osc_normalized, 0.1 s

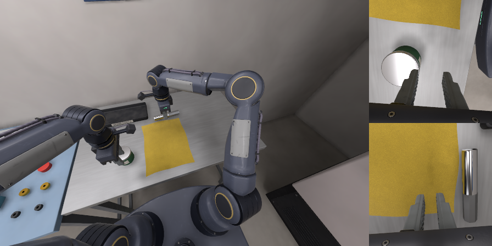R 504 -55 103, 0 0 -100, 100 4 0, 16. L 317 157 119, 0 0 -100, -100 0 0, 34. Base. Camera 46 -22 578, 61 -19 -77, -29 -96 0

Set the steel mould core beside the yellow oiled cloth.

[0.023, -0.005, -0.008, 0.000, 0.000, 0.007, 0.71, 0.000, 0.000, 0.000, 0.000, 0.000, 0.000, 0.37, 0.000, 0.000, 0.000]
